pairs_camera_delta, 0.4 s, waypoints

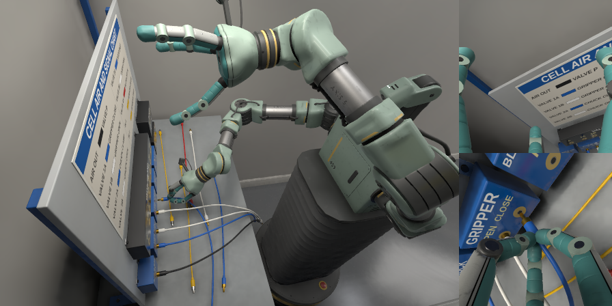R -222 170 907, -77 56 29, 56 39 73, 1, tips 0 -7 146, 10 3 146, -8 3 147. L -104 -134 376, -97 21 -6, -20 -73 65, 142, tips 0 82 147, 71 -41 147, -71 -41 147. Base. Camera 1732, 8 -67 -74

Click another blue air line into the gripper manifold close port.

R: position x=-3 y=+1 z=-1 grip=-1 thumb thumb_x=+0 thumb_y=+4 thumb_z=-2 index index_x=-8 index_y=-2 index_z=-4 middle middle_x=+7 middle_y=-3 middle_z=-4 | L: position x=+0 y=+0 z=+0 rotation rx=+0.1 ry=+0.0 rz=+0.0
